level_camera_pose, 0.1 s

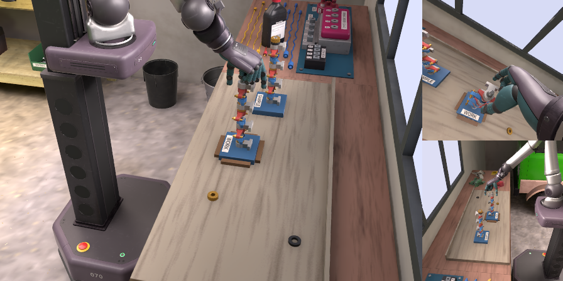R 92 609 1089, 5 98 20, 98 0 -22, 51, tips 15 3 126, 15 93 126, 7 45 68, -10 42 58, -22 41 52. Base. Camera 864, 0 59 81, 100 0 0
R523652522505598520598500478051t500500500i500500500m500500500r500500500l500500500 B500500500

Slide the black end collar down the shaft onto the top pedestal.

R523652522505598520598500478071t500486497i500513497m500499505r500498504l501498504
